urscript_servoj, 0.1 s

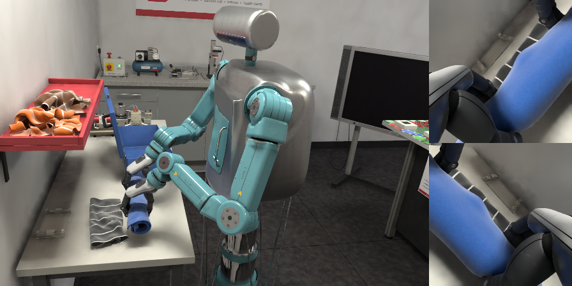R joints 22 26 -55 117 2 -83 53, 393 -86 75, 1 0 -100, 99 12 1, 38, tips 15 17 124, 21 70 125, 4 69 125. L joints 17 20 -49 116 -1 -82 44, 393 74 74, 0 0 -100, -99 16 0, 36, tips 16 -17 124, 21 -69 125, 4 -67 125. Torso joints 440. Base. Camera 405 1156 768, -21 -90 -37, -98 20 6
servoj([0.3879, 0.4474, -0.9551, 2.0415, 0.0303, -1.4414, 0.9261]) # right
rq_move(154) # right
set_thumb([0.015, 0.017, 0.124]) # right
set_index([0.021, 0.070, 0.125]) # right
set_middle([0.004, 0.069, 0.125]) # right
servoj([0.3043, 0.3524, -0.8510, 2.0199, -0.0106, -1.4315, 0.7701]) # left
rq_move(159) # left
set_thumb([0.016, -0.017, 0.124]) # left
set_index([0.021, -0.069, 0.125]) # left
set_middle([0.004, -0.067, 0.125]) # left
set_torso([0.440])
set_base([0.000, 0.000, 0.0000])

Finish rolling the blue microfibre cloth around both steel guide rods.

servoj([0.4406, 0.4275, -0.9264, 2.0120, 0.0747, -1.4521, 0.8940]) # right
rq_move(193) # right
set_thumb([0.016, 0.039, 0.120]) # right
set_index([0.020, 0.056, 0.122]) # right
set_middle([0.005, 0.063, 0.123]) # right
servoj([0.3627, 0.3318, -0.8245, 1.9928, 0.0300, -1.4526, 0.7389]) # left
rq_move(199) # left
set_thumb([0.017, -0.038, 0.120]) # left
set_index([0.020, -0.056, 0.122]) # left
set_middle([0.004, -0.061, 0.123]) # left
